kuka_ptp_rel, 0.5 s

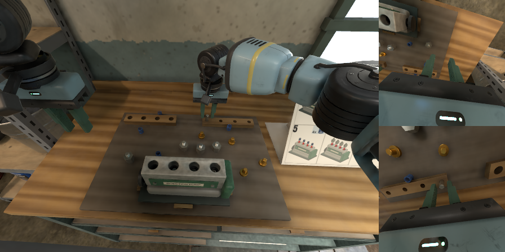R joints 122 4 -106 53 -77 80 -133, 625 -40 63, 0 0 -100, -1 100 0, 26. L joints 138 60 -92 120 107 -98 62, 417 270 209, 0 0 -100, -1 100 0, 33. Torso joints 399. Base. Head 3 48. Camera 195 4 471, 67 4 -74, 6 -100 0

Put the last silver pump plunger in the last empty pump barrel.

R: PTP_REL {A1 0.14, A2 0.36, A3 -0.14, A4 0.89, A5 -0.37, A6 -0.52, A7 0.56}
R: GRIP(0.0)
